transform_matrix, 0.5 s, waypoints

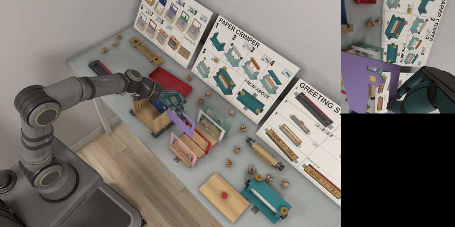R 508 -217 225, -16 -79 -59, 99 -16 -5, 0, tips 13 33 105, 14 45 106, 5 37 59. Base. Camera 55 -513 1079, 42 32 -85, 61 -79 1
matrix: 0.059 0.985 -0.159 0.508 0.590 -0.163 -0.791 -0.217 -0.805 -0.047 -0.591 0.225; gripper: 0.000; thumb: 0.013 0.033 0.105; index: 0.014 0.045 0.106; middle: 0.005 0.037 0.059
base: 0.000 0.000 0.000

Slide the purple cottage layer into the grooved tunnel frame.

matrix: 0.151 0.983 -0.101 0.536 0.549 -0.168 -0.819 -0.093 -0.822 0.068 -0.565 0.230; thumb: 0.013 0.035 0.104; index: 0.014 0.042 0.105; middle: 0.005 0.037 0.060
